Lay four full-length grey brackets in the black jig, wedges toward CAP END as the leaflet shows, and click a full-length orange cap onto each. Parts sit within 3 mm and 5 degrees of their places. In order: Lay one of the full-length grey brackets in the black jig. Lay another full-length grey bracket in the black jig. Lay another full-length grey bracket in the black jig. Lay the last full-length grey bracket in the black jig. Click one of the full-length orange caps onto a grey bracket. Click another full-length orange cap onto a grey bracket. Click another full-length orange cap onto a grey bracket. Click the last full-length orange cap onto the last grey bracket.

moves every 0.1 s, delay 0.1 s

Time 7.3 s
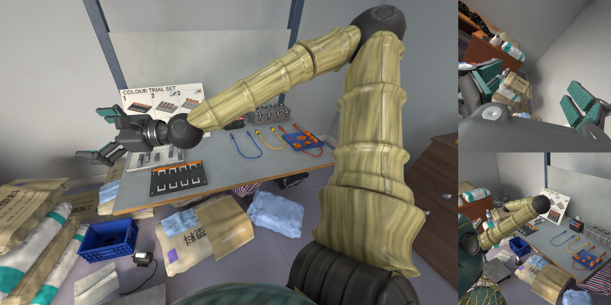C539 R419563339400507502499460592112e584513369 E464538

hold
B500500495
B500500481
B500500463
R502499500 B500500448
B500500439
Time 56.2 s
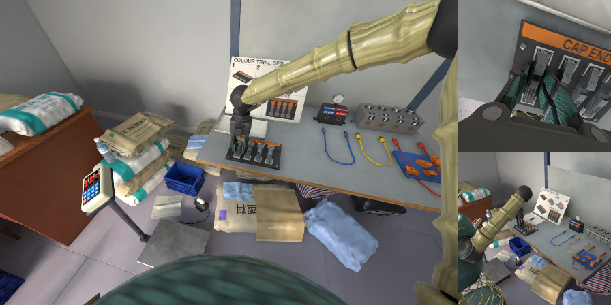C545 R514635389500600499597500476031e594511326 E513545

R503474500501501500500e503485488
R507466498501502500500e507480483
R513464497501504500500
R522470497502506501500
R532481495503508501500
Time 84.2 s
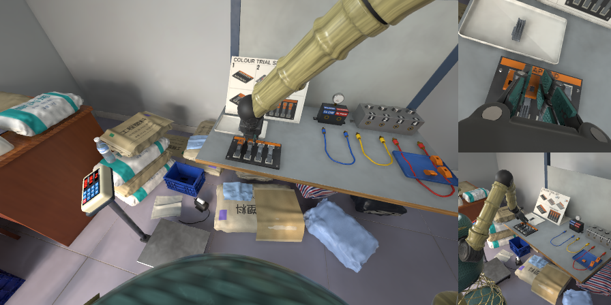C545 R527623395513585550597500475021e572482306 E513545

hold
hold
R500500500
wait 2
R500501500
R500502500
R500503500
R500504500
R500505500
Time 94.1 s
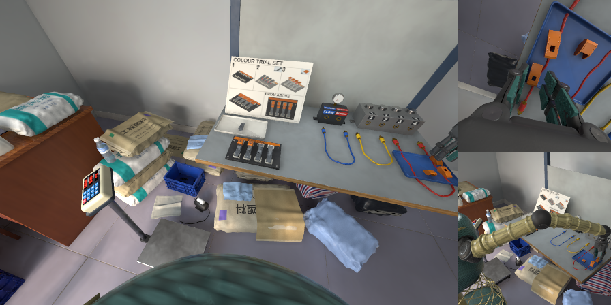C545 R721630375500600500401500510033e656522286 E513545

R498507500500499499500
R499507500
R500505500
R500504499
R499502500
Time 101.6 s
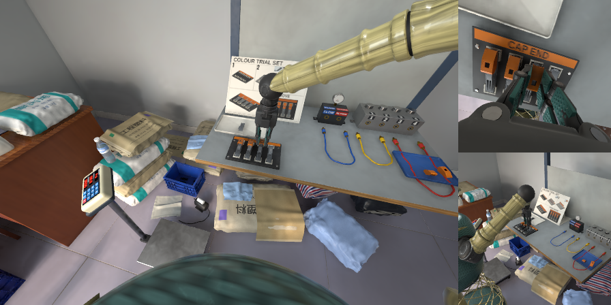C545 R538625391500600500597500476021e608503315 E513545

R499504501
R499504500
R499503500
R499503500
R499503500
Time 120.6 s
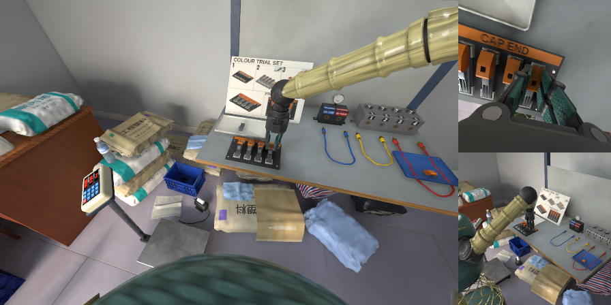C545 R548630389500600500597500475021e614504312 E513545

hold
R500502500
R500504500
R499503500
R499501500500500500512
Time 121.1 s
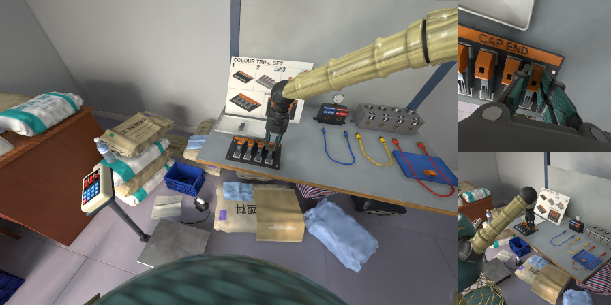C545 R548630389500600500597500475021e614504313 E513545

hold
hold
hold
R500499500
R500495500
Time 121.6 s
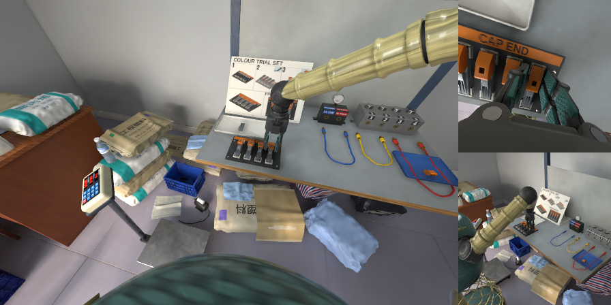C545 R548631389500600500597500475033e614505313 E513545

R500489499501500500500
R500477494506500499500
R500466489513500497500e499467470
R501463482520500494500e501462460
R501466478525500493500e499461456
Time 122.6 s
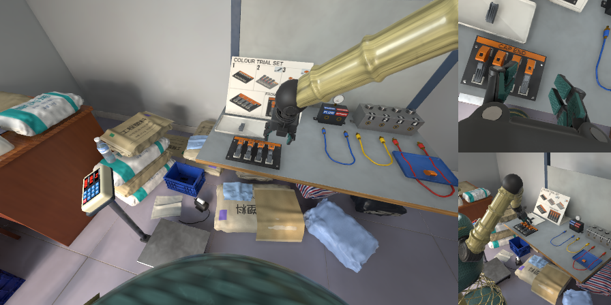C545 R549609378510589544597501476086e609479287 E513545

R501500500500500500526
hold
R498500500
hold
hold
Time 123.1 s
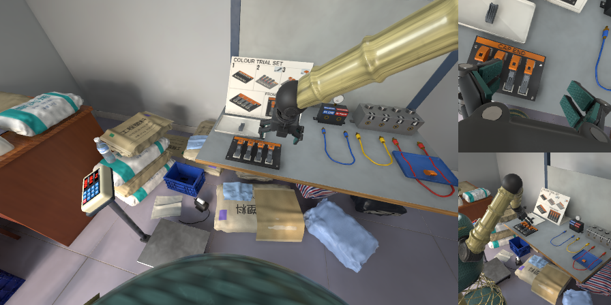C545 R549609378510589544597501476112e609479287 E513545

hold
hold
hold
hold
hold
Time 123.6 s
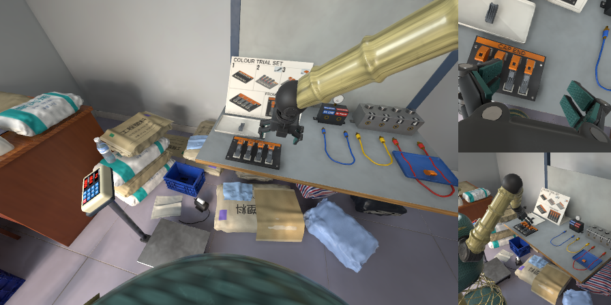C545 R549609378510589544597501476112e609479287 E513545

hold
hold
hold
hold
hold
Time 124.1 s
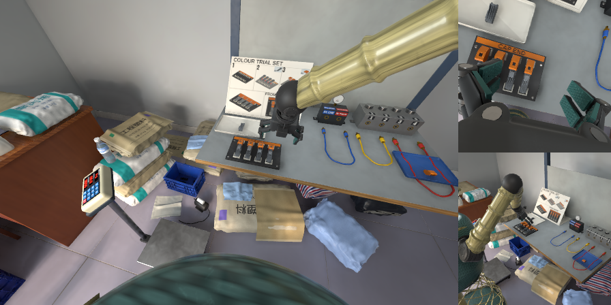C545 R549609378510589544597501476112e609479287 E513545

done
